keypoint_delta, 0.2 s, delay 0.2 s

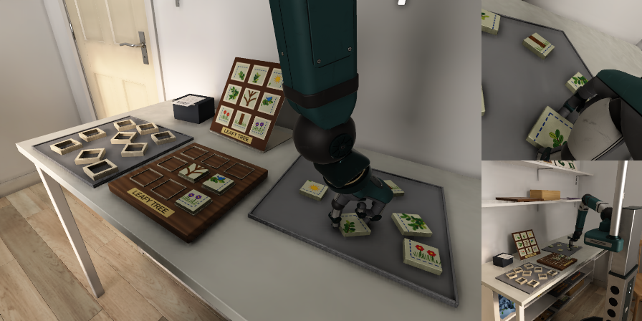R 215 330 354, -1 99 15, 99 -1 13, 30, tips 15 15 124, 15 76 125, 7 44 68. Camera 351, 1 50 87, 100 -2 0

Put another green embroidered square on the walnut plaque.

R497498523522502451488503464t499505500i500495499m500500500
